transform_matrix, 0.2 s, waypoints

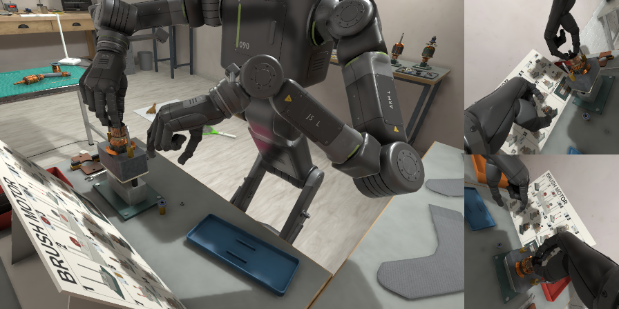R 447 -72 1032, 2 0 -100, 77 64 1, 14, tips 15 31 125, 24 61 125, 7 60 124, -10 40 66, -21 39 60. L 436 103 1018, 25 -17 -95, -78 55 -31, 25, tips 15 -19 124, 15 -75 126, 6 -43 74, -10 -40 66, -21 -39 60. Base. Camera 694 490 1303, -64 -56 -52, -69 72 6
right matrix: -0.636 0.771 0.016 0.447 0.771 0.636 0.001 -0.072 -0.010 0.013 -1.000 1.032; gripper: 0.014; thumb: 0.015 0.031 0.125; index: 0.024 0.061 0.125; middle: 0.007 0.060 0.124; ring: -0.010 0.040 0.066; little: -0.021 0.039 0.060
left matrix: -0.577 -0.777 0.252 0.436 -0.817 0.550 -0.174 0.103 -0.003 -0.306 -0.952 1.018; gripper: 0.025; thumb: 0.015 -0.019 0.124; index: 0.015 -0.075 0.126; middle: 0.006 -0.043 0.074; ring: -0.010 -0.040 0.066; little: -0.021 -0.039 0.060
base: 0.000 0.000 0.000

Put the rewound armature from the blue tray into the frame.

right matrix: -0.636 0.772 0.003 0.446 0.772 0.636 -0.004 -0.073 -0.005 0.000 -1.000 1.022; gripper: 0.015; thumb: 0.015 0.034 0.124; index: 0.024 0.062 0.125; middle: 0.006 0.064 0.128; ring: -0.010 0.040 0.067
left matrix: -0.577 -0.777 0.250 0.436 -0.817 0.550 -0.174 0.103 -0.003 -0.305 -0.952 1.018; ring: -0.010 -0.041 0.066
